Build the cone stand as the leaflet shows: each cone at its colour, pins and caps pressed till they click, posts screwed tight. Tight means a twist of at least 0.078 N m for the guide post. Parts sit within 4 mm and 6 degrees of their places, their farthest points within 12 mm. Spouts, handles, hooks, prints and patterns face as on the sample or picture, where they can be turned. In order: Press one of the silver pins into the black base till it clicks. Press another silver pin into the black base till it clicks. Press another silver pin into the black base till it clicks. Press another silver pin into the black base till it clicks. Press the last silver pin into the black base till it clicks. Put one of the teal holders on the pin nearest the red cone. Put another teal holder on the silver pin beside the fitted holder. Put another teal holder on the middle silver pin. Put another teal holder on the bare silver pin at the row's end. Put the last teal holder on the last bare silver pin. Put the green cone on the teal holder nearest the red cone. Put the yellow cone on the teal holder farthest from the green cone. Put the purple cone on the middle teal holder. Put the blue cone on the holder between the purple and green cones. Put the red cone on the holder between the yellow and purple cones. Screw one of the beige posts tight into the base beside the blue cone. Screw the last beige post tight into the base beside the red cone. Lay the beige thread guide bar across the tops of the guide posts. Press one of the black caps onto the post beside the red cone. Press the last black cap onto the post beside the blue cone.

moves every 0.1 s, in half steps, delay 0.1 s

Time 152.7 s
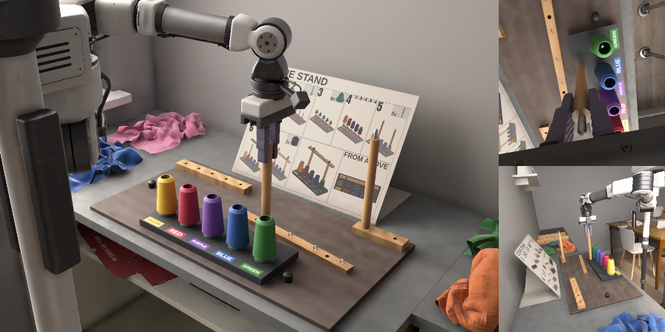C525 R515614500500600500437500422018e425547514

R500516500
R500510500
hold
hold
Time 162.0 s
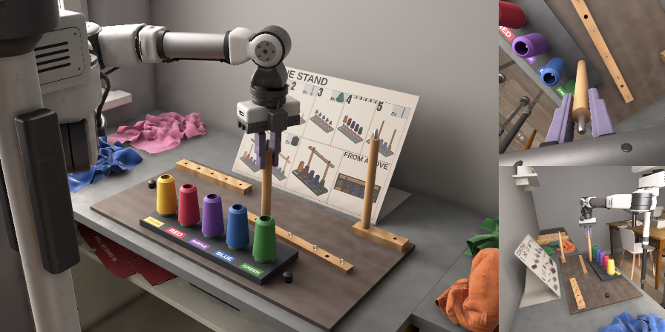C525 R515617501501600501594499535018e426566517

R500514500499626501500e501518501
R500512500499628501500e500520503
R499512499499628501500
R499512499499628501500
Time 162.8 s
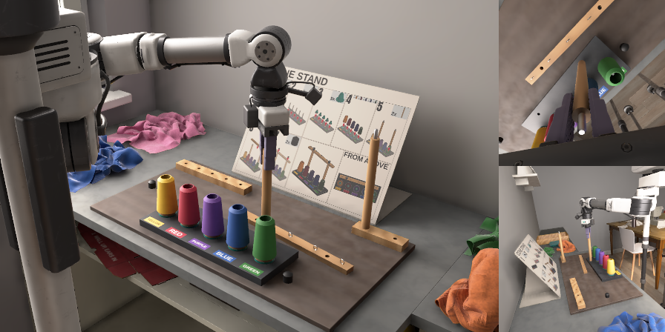C525 R515617501501600501515501401018e426570518

hold
hold
R500512497500502500510
R500512497500502500509
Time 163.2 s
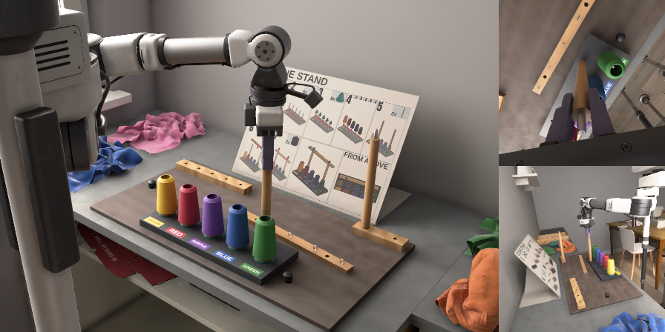C525 R515617501501600501502501400018e426570518

R500512500499500501500
hold
R501508499
hold
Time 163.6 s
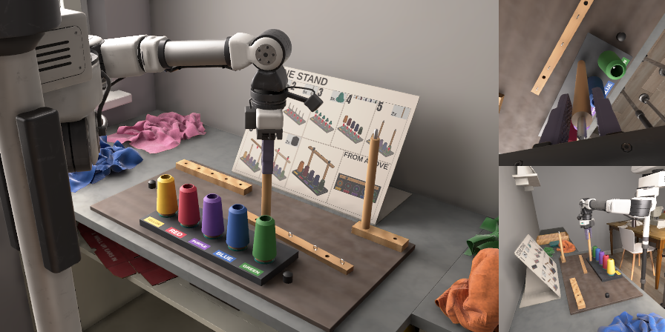C525 R515618501500600500502500400027e426571518

R500500500500474500500
R500500500500426500500e500500500
R500498500500390500500
R500498500500376500500
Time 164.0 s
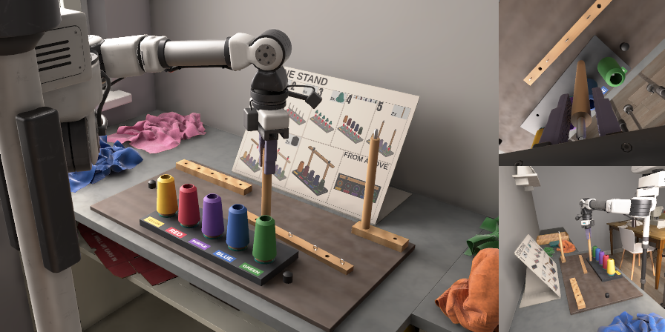C525 R515618501500600500534500406027e426571518

R500498500501374501500
R500500500501374501500
R500500500500374500500
R500500500500374500500e497494500
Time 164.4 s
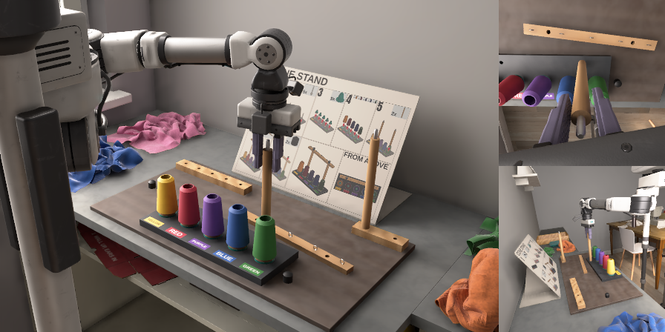C525 R515618501500600501595500468027e426568518

R500498500500374500500
R500498500500374500500
R500500500501374499500
R500500500500376500500
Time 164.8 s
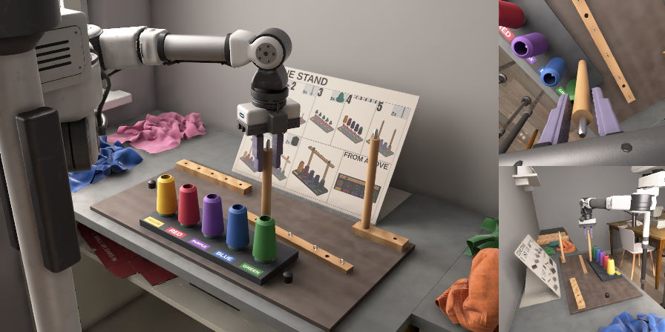C525 R515618501500600500584500554027e426566517

R500500500500376500500
R500498500500374500500
R499498501500374500500e497486497
R499498501500374500500
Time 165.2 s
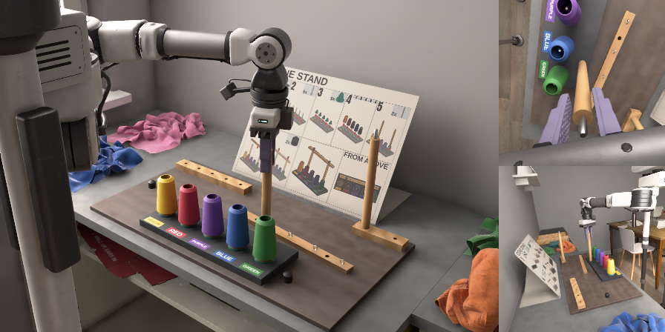C525 R515617500500600500511500599027e426562517

R500500500500374500500
R500498500500374500500
R500500500500374500500
R500500500501374501500e500480497
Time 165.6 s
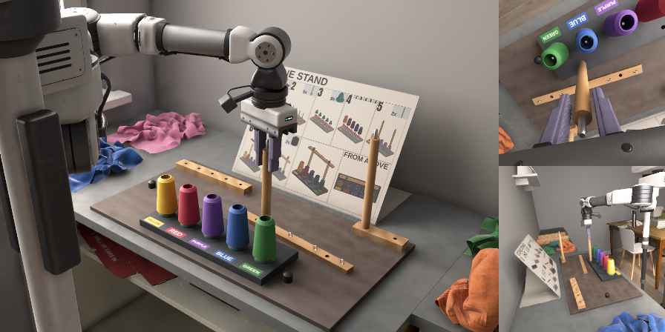C525 R515617501501600500429500570027e425558516

R500500500500374500500
R500498500500374500500
R500498500500374500500
R500498500500374500500
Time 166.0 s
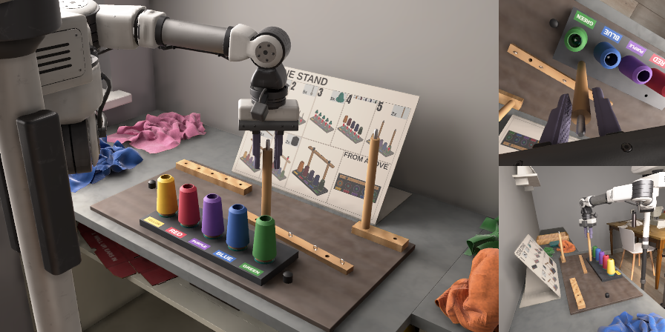C525 R514617501500600500401500488027e425554515

R500500500500376500500e502476494
R501498501500376500500
R500498500500402500486
R500500500500448500500
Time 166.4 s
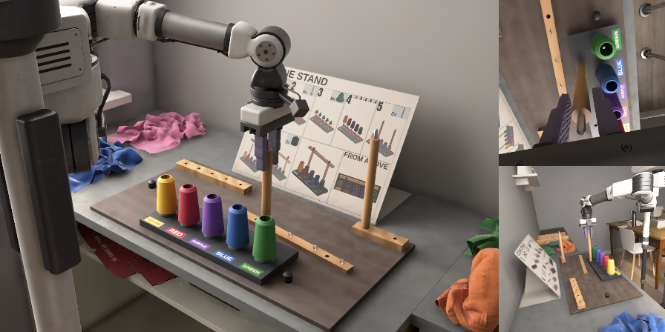C525 R515617501501600500446501416027e425548514

hold
hold
hold
R500500500500500500500
R500500500500526500493
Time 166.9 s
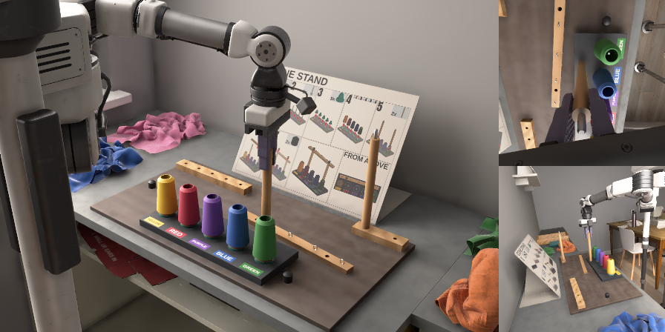C525 R515617501501600501457501410018e426546514

R500504500500574500504
R500506500500612500500
R500510500500624500500e499538510
R499512499500626500500e498538509
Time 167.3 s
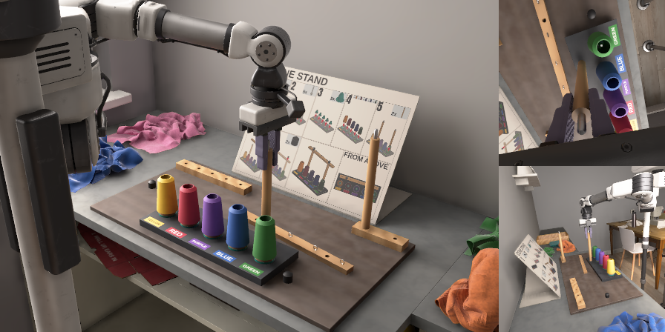C525 R515617501501600500422501437018e426549514

R499512499500626500500e499536507
R499512499500626500500e500532506
R499512499500626500500e500532506
R499512499500626500500
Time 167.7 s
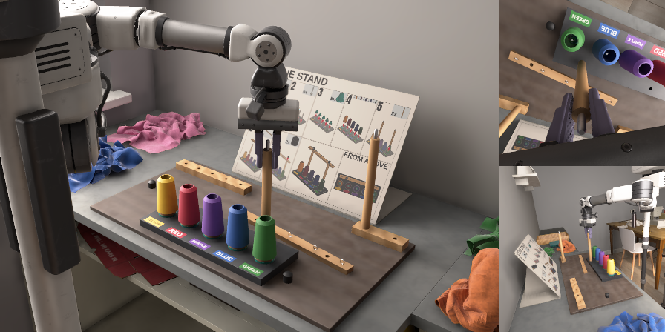C525 R515617501501600501402500521018e425555516

R499512499500626500500
R499512499500628500500
R499512499500628500500
R499512499500626500500
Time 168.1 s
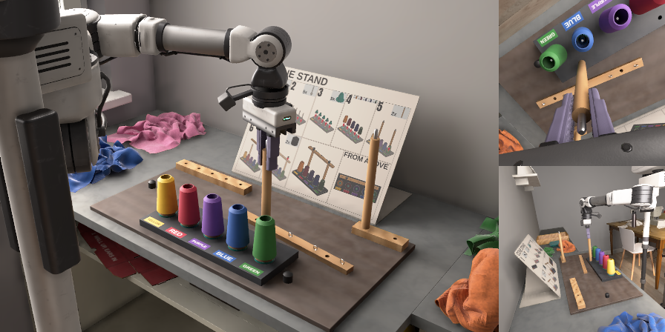C525 R515617501501600501455500589018e425559517

R499512499500626500500
R499512499499626501500e500526503
R499512499499626501500e500526503
R499512499499626501500e500526503
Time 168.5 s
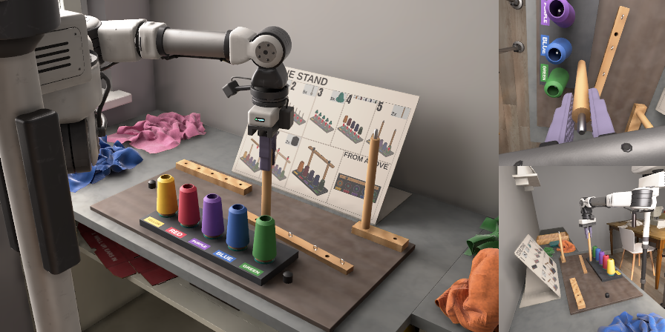C525 R515617501501600501542499591018e426563517

R499512499499626501500
R499512499500628500500
R500512500499628501500
R500512500499626501500
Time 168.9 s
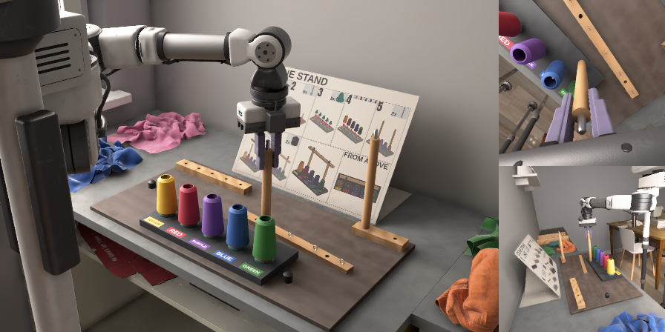C525 R515617501501600501597499524018e426566517

R500512500500626500500
R500512500500626500500
R500512500500626500500
R500512500500626500500e501522501
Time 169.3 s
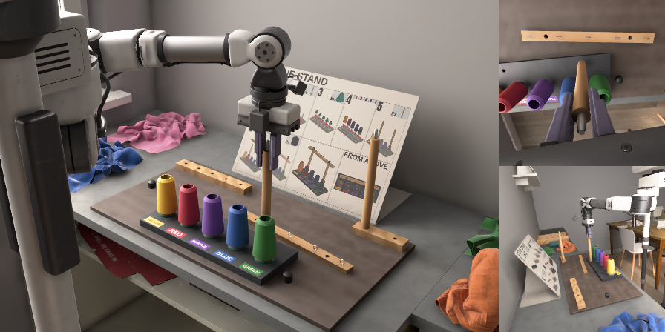C525 R515617501501600501572500431018e426569517

R500512500500628500500e501522501
R501512499499602501500e504518501
R500510497499554501500e503508500
hold
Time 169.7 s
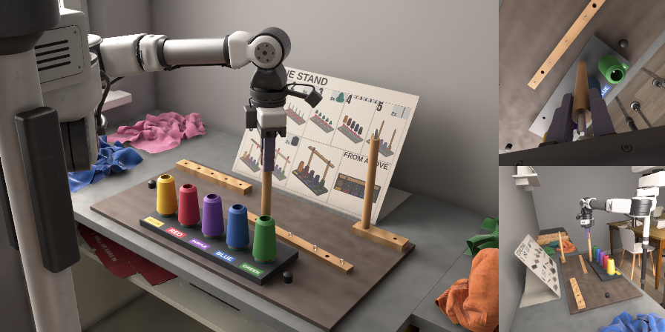C525 R515617501501600501509500400019e426571518

R501510499500504500500
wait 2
R501510499500502500510
R501510499500502500509
hold
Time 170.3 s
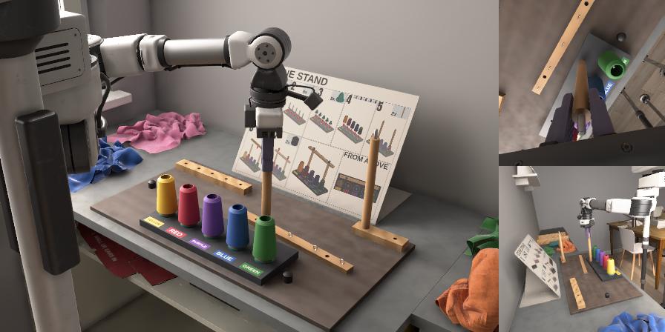C525 R514617501501600501502501400018e426571518

hold
hold
hold
R500498500500472500500
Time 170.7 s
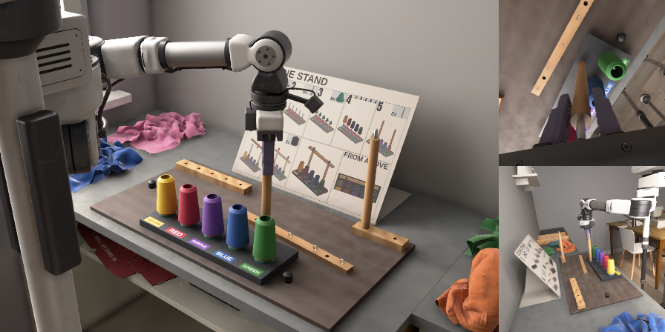C525 R515619501500600501501501400027e426571518

R500498500500426500500
R500496500500390500500
R500496500500376500500
R499496501500374500500
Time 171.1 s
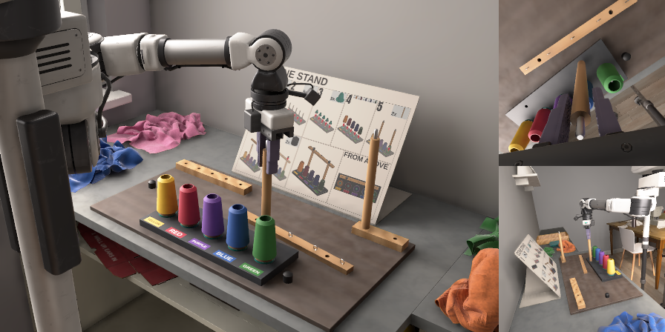C525 R515618501500600501554500416027e426570518

R499498501500374500500e497492500
R500498500500374500500
R500496500500374500500
R500498500500402500485
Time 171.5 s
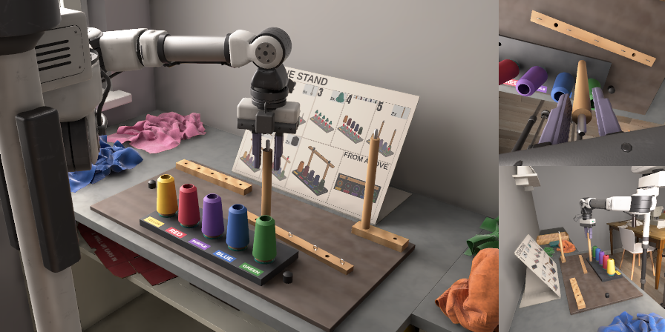C525 R515617501500600501599500490027e426567517

R500498500500450500500
R500500500500486500500
hold
hold
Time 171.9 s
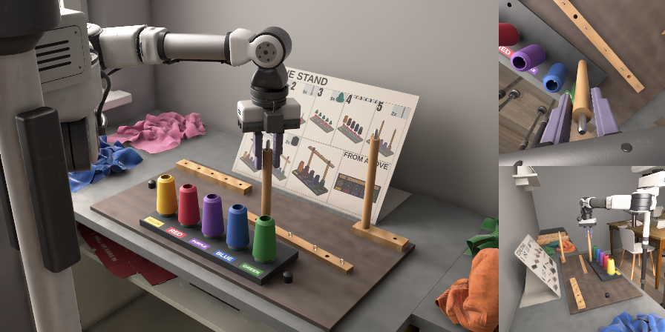C525 R515617501500600501597500523019e426565517

R500500500500500500500
R500502500500526500500
R500504500500574500493
R499508499500612500504
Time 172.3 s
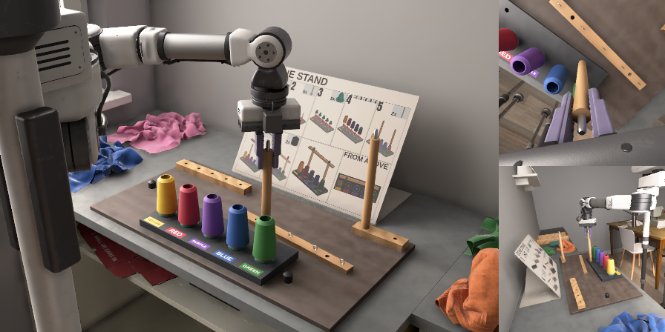C525 R515617501501600501600499502019e426566517

R500510497499626501500e501520501
R499512499499630501500e501526501
R500512500499630501500
R500510500500628500500
